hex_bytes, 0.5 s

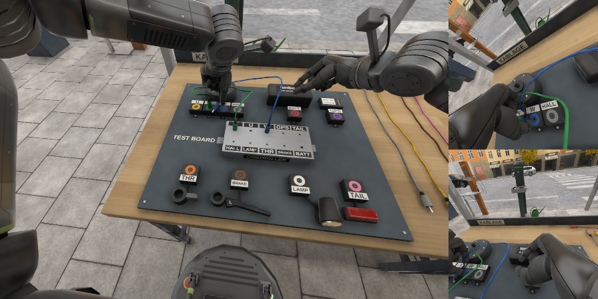R 193 289 402, -64 74 20, 29 0 96, 2, tips 15 34 125, 16 59 126, 6 44 74, -10 40 66, -21 39 59. L -16 350 439, -2 99 -12, 20 -11 -97, 12, tips 15 -28 124, 15 -66 126, 6 -43 74, -10 -40 66, -21 -39 60. Base. Camera 418, -2 82 57, 100 2 0

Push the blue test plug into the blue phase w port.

7FF802801800800800FA48008008008008008008008008008008008008008008007F380A83264B668289DF6800800800800800800800800800800800800800800800800800800
